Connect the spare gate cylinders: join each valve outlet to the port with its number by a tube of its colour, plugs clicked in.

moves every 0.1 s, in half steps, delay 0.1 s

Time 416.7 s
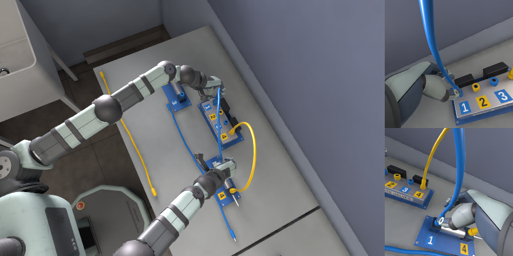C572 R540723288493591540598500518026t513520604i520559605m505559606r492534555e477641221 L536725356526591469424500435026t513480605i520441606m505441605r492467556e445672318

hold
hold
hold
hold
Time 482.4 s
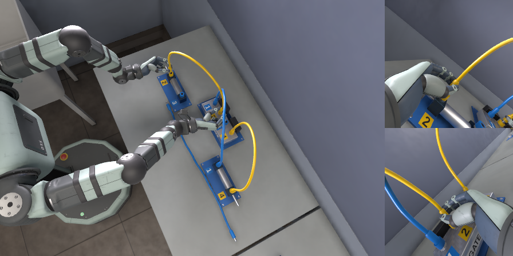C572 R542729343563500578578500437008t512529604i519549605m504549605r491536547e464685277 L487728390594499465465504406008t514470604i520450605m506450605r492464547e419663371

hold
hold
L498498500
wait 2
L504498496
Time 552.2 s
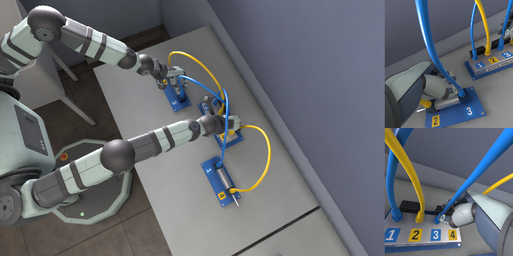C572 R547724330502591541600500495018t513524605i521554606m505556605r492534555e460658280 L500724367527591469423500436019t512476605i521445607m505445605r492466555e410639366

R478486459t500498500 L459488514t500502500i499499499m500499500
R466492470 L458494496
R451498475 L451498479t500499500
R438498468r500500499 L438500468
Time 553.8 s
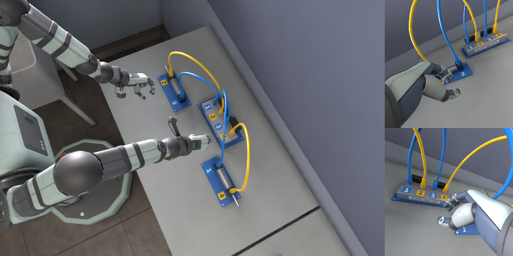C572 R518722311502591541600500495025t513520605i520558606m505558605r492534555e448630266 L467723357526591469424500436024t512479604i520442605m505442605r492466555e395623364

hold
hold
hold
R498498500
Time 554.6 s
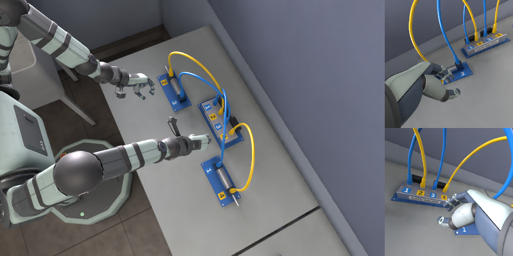C572 R518722311502591541600500495025t513520605i520558606m505558605r492534555e448630266 L467723356526591469424500436024t512479604i520442605m505442605r492466555e395622364

hold
hold
hold
hold
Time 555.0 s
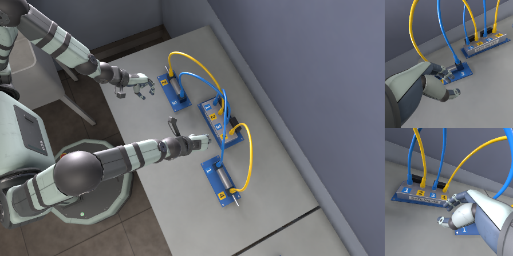C572 R518722311502591541600500495025t513520605i520558606m505558605r492534555e448630266 L467723356526591469424500436024t512479604i520442605m505442605r492466555e395622364

hold
hold
hold
hold
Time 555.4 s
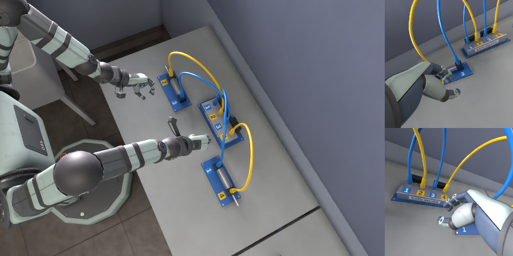C572 R518722311502591541600500495025t513520605i520558606m505558605r492534555e448630266 L467723356526591469424500436024t512479604i520442605m505442605r492466555e395622364

done
